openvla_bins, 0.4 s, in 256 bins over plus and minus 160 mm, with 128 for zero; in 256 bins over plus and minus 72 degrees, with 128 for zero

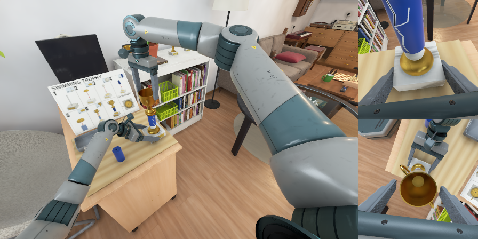R -150 -123 652, -1 76 66, -80 -40 45, 102. L -160 82 823, 60 17 78, 62 52 -59, 100. Camera 635, 0 -75 -66

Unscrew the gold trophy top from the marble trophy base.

128 128 128 128 128 128 124 128 128 128 128 128 128 178
